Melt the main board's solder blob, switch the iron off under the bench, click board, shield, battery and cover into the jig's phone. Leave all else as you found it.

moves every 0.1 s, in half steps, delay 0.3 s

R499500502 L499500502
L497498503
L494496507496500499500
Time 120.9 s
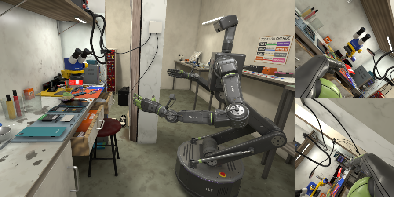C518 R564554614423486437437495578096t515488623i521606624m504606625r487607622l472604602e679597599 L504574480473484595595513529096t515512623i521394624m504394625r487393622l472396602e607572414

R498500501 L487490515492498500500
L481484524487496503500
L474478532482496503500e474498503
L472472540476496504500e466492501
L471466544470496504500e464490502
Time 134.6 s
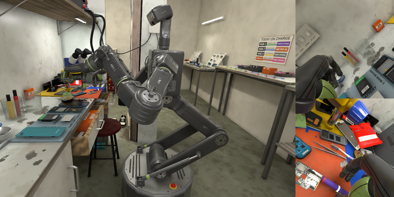C518 R410582558500600500407500538030t515525624i524570625m507569625r490540566l479539559e477585581 L424552422466594498593534488029t516484607i516423608m506456574r490460566l479461560e505548365

hold
hold
hold
R501512502
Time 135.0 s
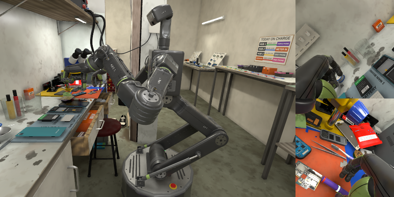C518 R410582559500600500407500538030t515525624i524570625m507569625r490540566l479539559e477585582 L424552422466594498593534488029t516484607i516423608m506456574r490460566l479461560e505548365

R499526502
R499530502
R499528502
R501516502
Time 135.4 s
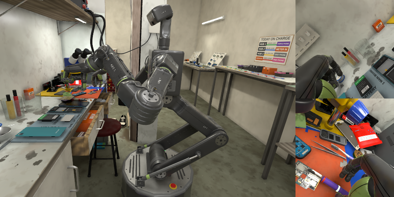C518 R410583559500600500407500538030t515525624i524570625m507569625r490540566l479539559e478585582 L424552422466594498593534488029t516484607i516423608m506456574r490460566l479461560e505548365

hold
hold
R500500500t500499500
hold
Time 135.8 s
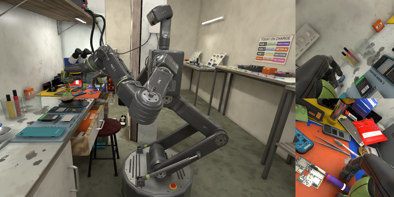C518 R410588559500600500407500538030t515525624i524570625m507569625r490540566l479539559e482587582 L424552422466594498593534488029t516484607i516423608m506456574r490460566l479461560e505548365

hold
hold
R500502500
hold
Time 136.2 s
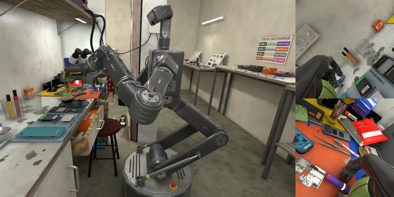C518 R410588559500600500407500538030t515525624i524570625m507569625r490540566l479539559e482587582 L424552422466594498593534488029t516484607i516423608m506456574r490460566l479461560e505548365

hold
hold
hold
hold
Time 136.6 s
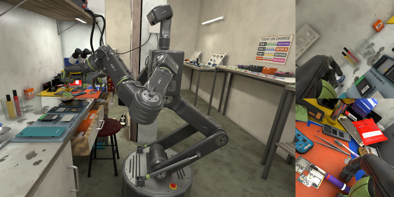C518 R410588559500600500407500538030t515524624i524569625m507569625r490540566l479539559e482587582 L424552422466594498593534488029t516484607i516423608m506456574r490460566l479461560e505548365

hold
hold
hold
hold
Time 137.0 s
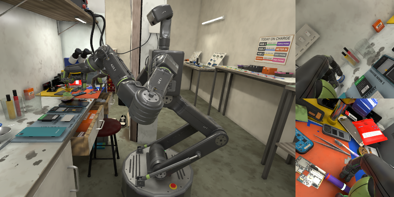C518 R410588559500600500407500538030t515524624i524569625m507569625r490540566l479539559e482587582 L424552422466594498593534488029t516484607i516423608m506456574r490460566l479461560e505548365

hold
Rt500504500i500495500m500495500
hold
Rt500505500i500495500m500495500
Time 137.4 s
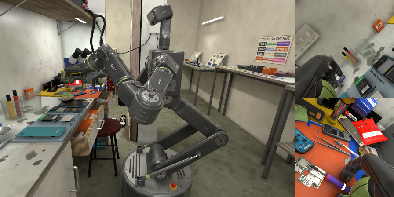C518 R410588559500600500407500538030t515524624i524569625m507569625r490540566l479539559e482587582 L424552422466594498593534488029t516484607i516423608m506456574r490460566l479461560e505548365

Rt501505500i500495500m500495500
R499500502t501506500i500495500m500495500
Rt501506500i500494500m500495500
Rt500506500i500494500m500495500
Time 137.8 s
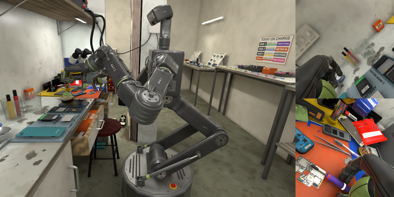C518 R410588559500600500407500538023t514526625i524564626m507564625r490540566l479539559e482587582 L424552422466594498593534488029t516484607i516423608m506456574r490460566l479461560e505548365

Rt500506500i500494500m500495500
Rt500507500i500494500m500495500
Rt500506498i499498499m500498499
Rt501512496i499496498m499497498r500500498l500500499
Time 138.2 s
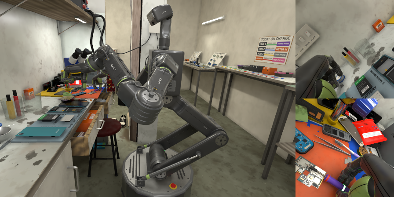C518 R410588559500600500407500538011t515531625i524557626m507558626r490540566l479539559e482587582 L424552422466594498593534488029t516484607i516423608m506456574r490460566l479461560e505548365

R501500502t501517494i498494497m499495497r500500497l500500497
Ri498492497m499493497
Rm500493496r500500497l501500497
Rr500500497
